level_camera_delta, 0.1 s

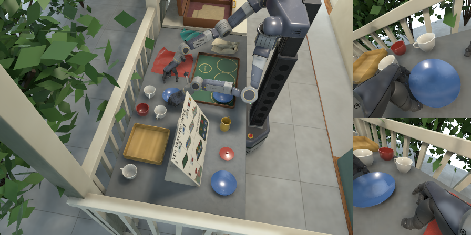R -44 1255 1188, 8 91 -42, -98 0 -19, 49, tips 15 3 124, 15 90 125, 7 44 74, -10 40 66, -21 39 60. L -9 1255 999, -7 97 21, 94 0 33, 49, tips 15 -3 124, 15 -91 126, 6 -44 74, -10 -40 66, -22 -39 59. Base. Camera 1270, 0 82 57, 100 0 0

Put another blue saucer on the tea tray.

R501500499500500500500i500500500m499499500r500500500l500500500 L497500515506505502498t500496500i500502500m500500499r500500500l501500500 B500500500
